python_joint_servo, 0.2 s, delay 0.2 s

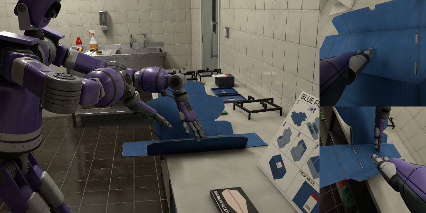R joints 93 58 -90 125 53 -63 39, 430 -152 975, -4 -16 -99, 83 54 -12, 29, tips 55 104 75, 26 143 97, 4 153 102, -17 145 98. L joints 80 9 -55 42 56 -73 -23, 600 91 886, -24 27 -93, -64 68 36, 32, tips 56 -104 74, 27 -143 96, 4 -158 96, -18 -145 97. Torso joints 493. Base. Camera 413 -1324 1420, 6 96 -28, 100 -8 -4
right.servo_j([1.616, 1.014, -1.566, 2.175, 0.925, -1.106, 0.673])
right.gripper.move(0.029)
right.move_thumb(0.055, 0.104, 0.075)
right.move_index(0.026, 0.143, 0.097)
right.move_middle(0.004, 0.153, 0.102)
right.move_ring(-0.017, 0.145, 0.098)
left.servo_j([1.392, 0.163, -0.952, 0.735, 0.975, -1.280, -0.407])
left.gripper.move(0.032)
left.move_thumb(0.056, -0.104, 0.074)
left.move_index(0.027, -0.143, 0.096)
left.move_middle(0.004, -0.158, 0.096)
left.move_ring(-0.018, -0.145, 0.097)
torso.move(0.493)
base.move(0.000, 0.000, 0.000)

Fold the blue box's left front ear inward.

right.servo_j([1.494, 1.236, -1.631, 2.325, 0.687, -1.012, 0.685])
right.move_index(0.027, 0.143, 0.098)
left.servo_j([1.420, 0.116, -0.969, 0.631, 0.970, -1.301, -0.430])
left.gripper.move(0.017)
left.move_thumb(0.055, -0.104, 0.074)
left.move_index(0.026, -0.144, 0.097)
left.move_middle(0.002, -0.144, 0.111)
